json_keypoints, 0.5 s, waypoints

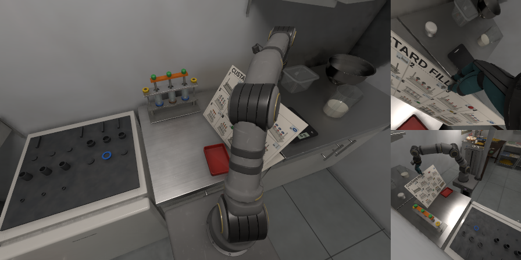R 434 -302 254, -3 41 -91, 6 -91 -41, 0, tips 13 32 105, 20 43 106, 6 44 105. Base. Head -19 52. Camera 11 133 691, 59 -21 -78, -33 -94 0
{"arm": {"points": [437.7, -351.1, 363.8, 433.8, -293.2, 258.3, 434.9, -311.4, 250.2], "thumb": [12.7, 32.2, 104.5], "index": [20.2, 43.0, 105.8], "middle": [5.7, 44.4, 105.2]}, "base": [0.0, 0.0, 0.000], "head": [-0.338, 0.899]}

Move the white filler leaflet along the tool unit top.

{"arm": {"points": [438.1, -351.9, 363.9, 433.4, -282.0, 263.9, 436.0, -322.7, 245.4], "thumb": [12.4, 18.0, 104.2], "index": [20.3, 59.4, 105.3], "middle": [5.8, 59.4, 104.8]}, "base": [0.1, -0.1, 0.000], "head": [-0.338, 0.896]}
